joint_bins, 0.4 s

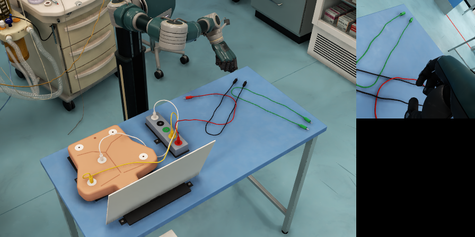R joints 101 12 -110 119 -120 85 -68, 428 75 161, -6 -7 -100, 100 -2 -6, 11, tips 17 28 107, 17 66 108, 6 43 74, -10 41 66, -21 40 60. Torso joints 765. Base. Camera 1288 -1212 1340, -48 54 -69, 76 66 -1

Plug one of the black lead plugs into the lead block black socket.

89 118 120 116 65 81 147 30 128 128 128 128 128 128 128 128 128 128 128 128 128 128 128 128 128 128 128
